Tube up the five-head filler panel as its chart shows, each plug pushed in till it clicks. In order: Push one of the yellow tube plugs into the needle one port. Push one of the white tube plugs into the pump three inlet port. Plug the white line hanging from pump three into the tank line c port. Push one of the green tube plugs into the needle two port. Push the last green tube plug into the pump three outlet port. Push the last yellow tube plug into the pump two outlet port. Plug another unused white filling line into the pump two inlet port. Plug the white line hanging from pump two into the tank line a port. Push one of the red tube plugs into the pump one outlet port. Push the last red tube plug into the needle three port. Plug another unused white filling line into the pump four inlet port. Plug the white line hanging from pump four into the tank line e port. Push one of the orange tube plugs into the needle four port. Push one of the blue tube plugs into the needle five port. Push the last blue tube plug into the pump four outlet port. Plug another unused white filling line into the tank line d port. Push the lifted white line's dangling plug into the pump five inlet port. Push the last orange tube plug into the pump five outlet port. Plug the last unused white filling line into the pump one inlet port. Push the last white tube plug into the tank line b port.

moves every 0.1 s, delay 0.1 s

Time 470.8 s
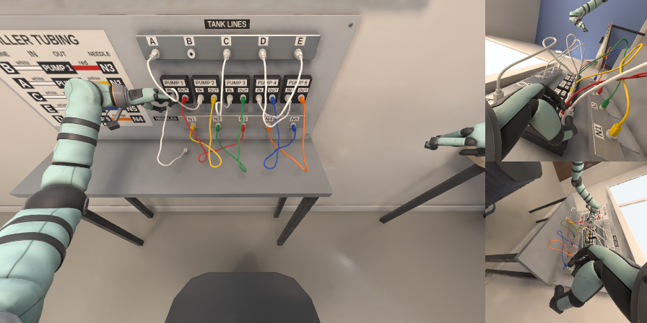C550 R600560306511588546403499525025t513513591i513566591m505537562e634565228 L438575370551573546418558500004t514473590i515451592m506462553e400583286 E500543

hold
L499496501
L499494503
L500495503
L500497503
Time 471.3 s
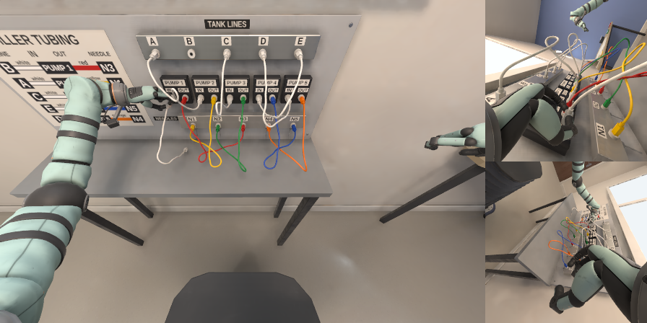C550 R600560306511588546403499525025t513513591i513566591m505537562e634565228 L438574371551573546418558500004t514473590i515451592m506462553e400582287 E500543

L500498504
L500498504
L499498504
L499498504
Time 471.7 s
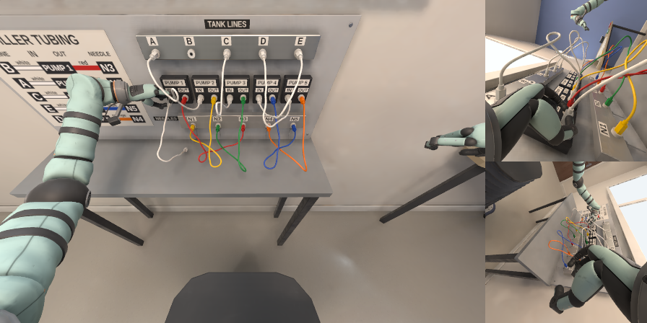C550 R600560306511588546403499525025t513513591i513566591m505537562e634565229 L438574373551573546418558500004t514473590i515451592m506462553e401580289 E500543

Li501507497
Lt500492497i502508496
Lt500491496i502509495
Lt500489496i502511494
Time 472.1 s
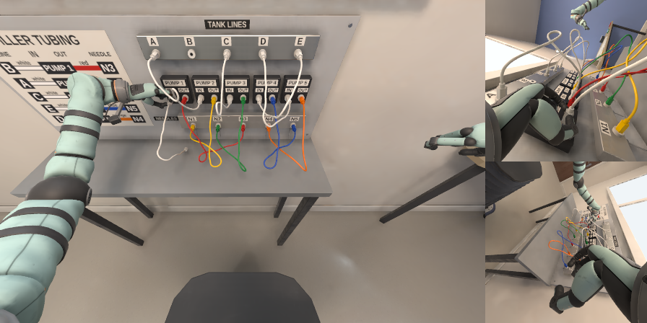C550 R600560306511588546403499525025t513513591i513566591m505537562e634565229 L438573374551573546418558500004t515473590i516451592m506462553e402580290 E500543

Lt500488495
Lt500487494i502513492
hold
hold
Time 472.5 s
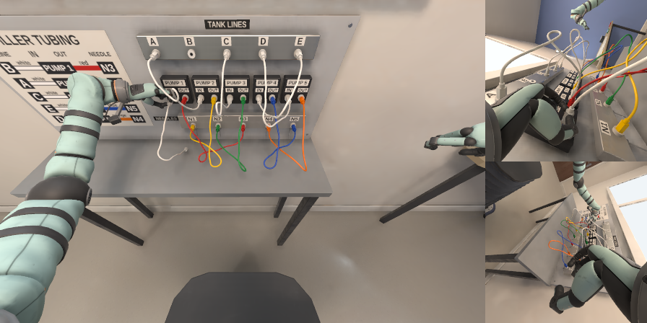C550 R600560306511588546403499525025t513513591i513566591m505537562e634565229 L438574374551573546418558500004t515473590i516451592m506462553e402580290 E500543

hold
hold
hold
L501498497
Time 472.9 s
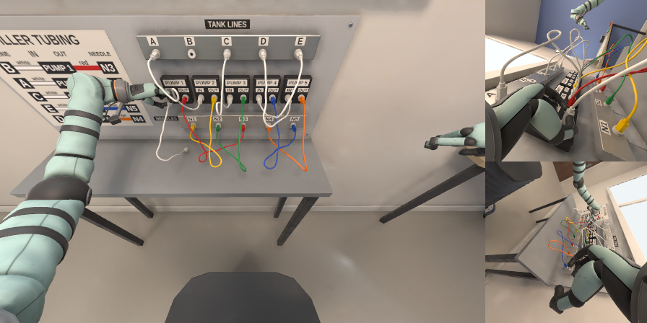C550 R600560306511588546403499525025t513513591i513566591m505537562e634565229 L438574374551573546418558500004t515473590i516451592m506462553e402580290 E500543

L501498494
L500498492
L500498492
L500499492t501489495i501511494
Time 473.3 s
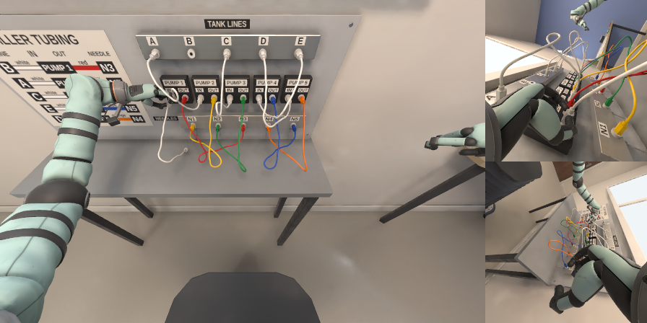C550 R600560306511588546403499525025t513513591i513566591m505537562e634565228 L439573372551573546418557500004t513473590i516451592m506462553e400581287 E500543

L499499492t501493497i500507496
L499499495t501495498i500506497
Li501506496
L500498499
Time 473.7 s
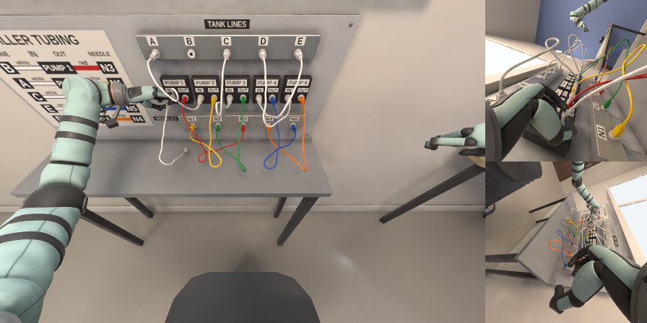C550 R600560306511588546403499525025t513513591i513566591m505537562e634565229 L438574370551573546418558500004t513473590i515451592m506462553e399582286 E500543

hold
hold
L499500500
L499501502
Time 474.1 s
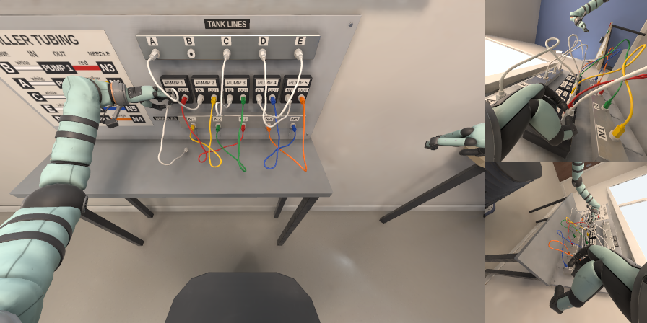C550 R600560306511588546403499525025t513513591i513566591m505537562e634565229 L438574370551573546418558500004t513473590i515451592m506462553e400582286 E500543

L500500504
L500499504
L499498504499499500500
L499497503499498500500
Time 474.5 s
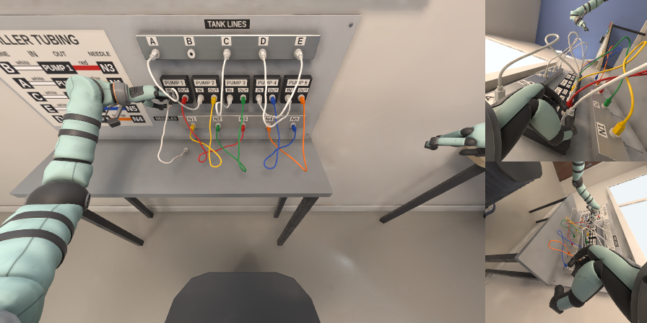C550 R600560306511588546403499525025t513513591i513566591m505537562e634565228 L438574372551573545418558499004t513473590i515451592m506462553e401581288 E500543

L499496503498497500500
L499496503497496500500
L499497503t501493497
Lt501492497i502508496
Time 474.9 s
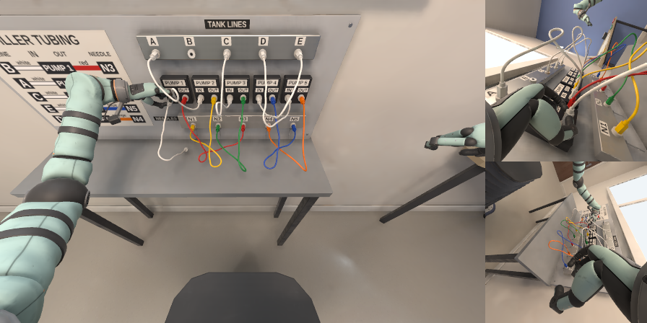C550 R600560306511588546403499525025t513513591i513566591m505537562e634565229 L438573374549574545418558494004t514473590i515451592m506462553e401580289 E500543

Lt501491496i502509495
Lt500489495i502510494
Lt500488494i501511493
Lt501487494i502512493
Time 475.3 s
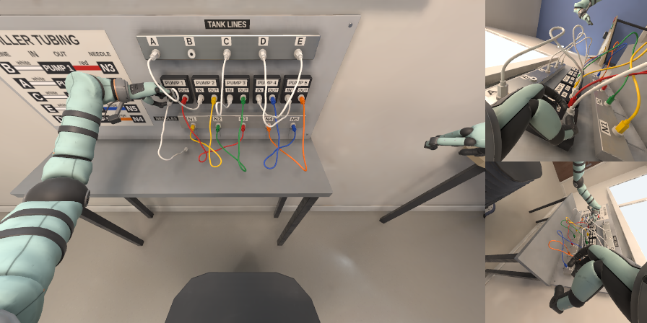C550 R600560306511588546403499525025t513513591i513566591m505537562e634565229 L438573374549574545418558494004t515473590i517451592m506462553e401580289 E500543

Lt500487494
hold
hold
Lt501488494
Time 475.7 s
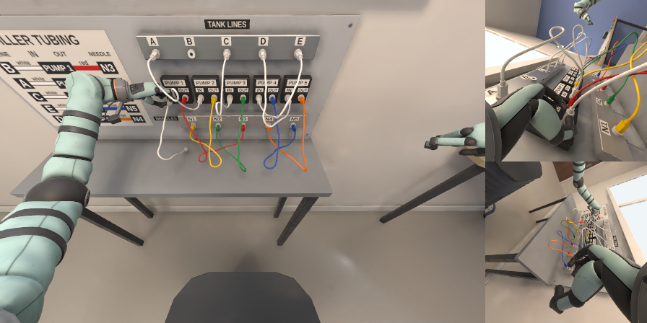C550 R600560306511588546403499525025t513513591i513566591m505537562e634565229 L438573374549574545418558494004t514473590i515451592m506462553e401580289 E500543

Lt501487494i503513492
hold
L500499498
L500499495
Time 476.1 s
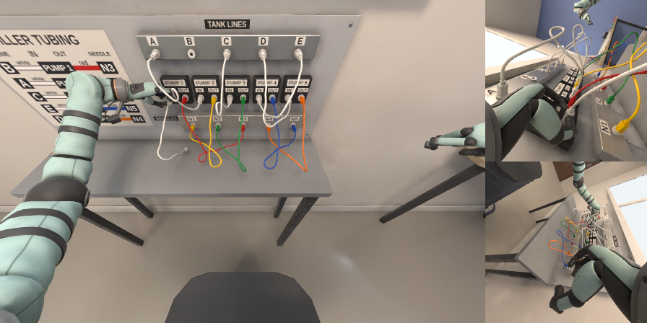C550 R600560306511588546403499525025t513513591i513566591m505537562e634565229 L438573374549574545418558494004t514473590i515451592m506462553e401580289 E500543

L500498493t501490495i502510494
L500498491t502492496i502508495
L499498491
L499498492500500500500t501494497i501506496
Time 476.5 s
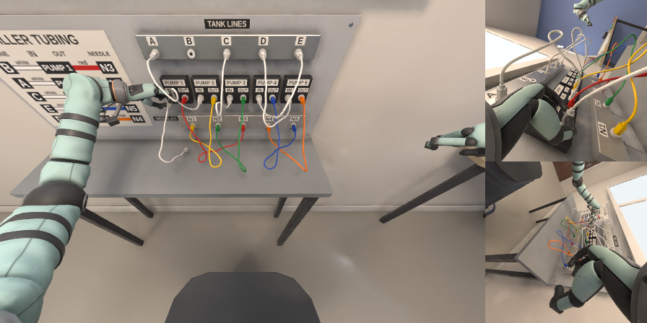C550 R600560306511588546403499525025t513513591i513566591m505537562e634565228 L438573371549574546418557494004t513473590i516451592m506462553e399582286 E500543

L500499493
hold
hold
hold
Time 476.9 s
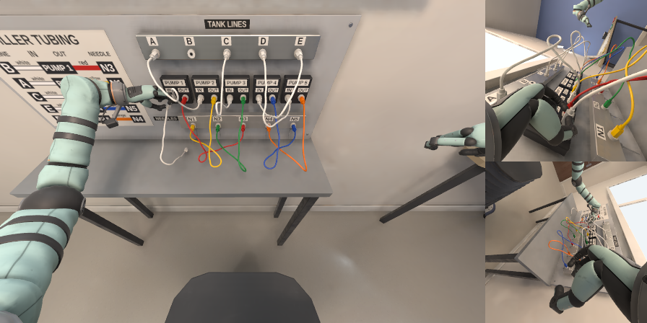C550 R600560306511588546403499525025t513513591i513566591m505537562e634565228 L438573370549575545418557493004t513473590i515451592m506462553e398583285 E500543

hold
hold
L500499501
L500499504
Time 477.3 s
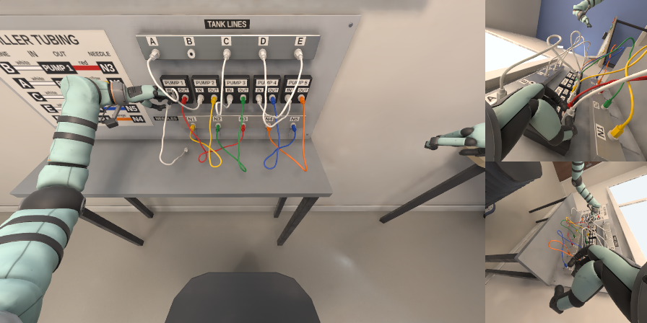C550 R600560306511588546403499525025t513513591i513566591m505537562e634565229 L439573370549575545418557494004t513473590i515451592m506462553e399583286 E500543

L500499505
L500498504
L500498503
L499498503
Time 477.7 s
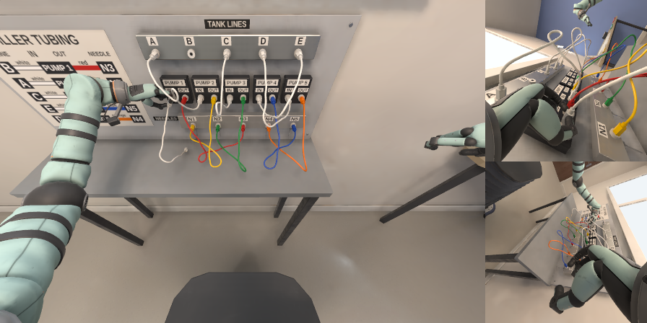C550 R600560306511588546403499525025t513513591i513566591m505537562e634565228 L439573373549575545418557494004t513473590i515451592m506462553e400581287 E500543

L498497504
L498497504
hold
Lt500492497i501508496
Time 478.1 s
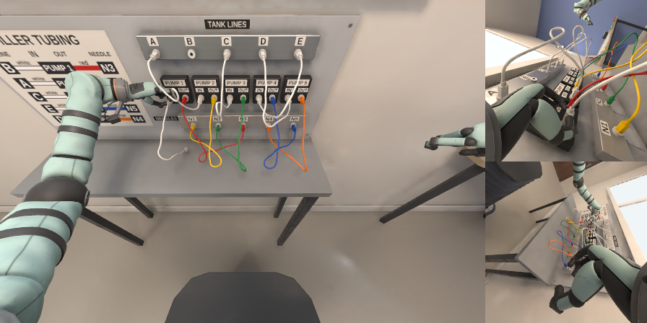C550 R600560306511588546403499525025t513513591i513566591m505537562e634565229 L438573374549574545418557494004t514473590i515451591m506462553e401580289 E500543

Lt501490496i502509496
Lt501489495i502510495
Lt501488495i502511494
L500499500t501487494i502512493
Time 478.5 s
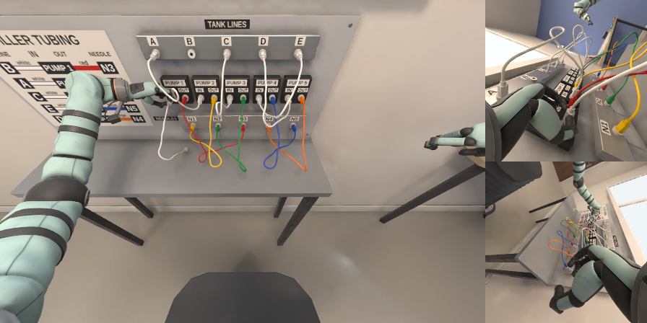C550 R600560306511588546403499525025t513513591i513566591m505537562e634565229 L438573374549574545418557494004t514473590i516451592m506462553e401580289 E500543

hold
L499499498t501486493
L499499495
L500499493t500488494i502511493
